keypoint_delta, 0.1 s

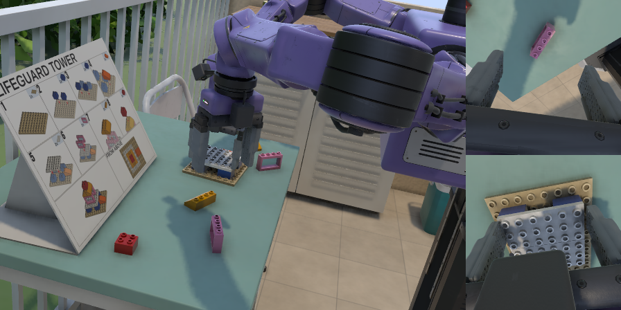R 24 471 1045, 0 100 0, -95 0 31, 94. L 35 353 775, 0 100 0, 87 0 49, 86. Base. Camera 515, 6 40 91, 99 -14 0

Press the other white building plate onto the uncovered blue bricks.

R502502499504500499496500503 L500501500 B500500500
